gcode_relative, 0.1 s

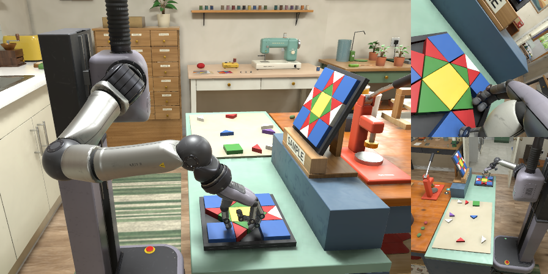R 352 -500 838, 0 0 -100, 100 -2 0, 35, tips 13 15 104, 20 63 105, 5 63 105, -8 33 55. Base. Camera 236 -1093 1269, 7 93 -36, 100 -7 0

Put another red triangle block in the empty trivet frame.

G91 G1 X-0.7 Y1.4 Z7.9 A0.0 B0.0 C0.2 S34.9
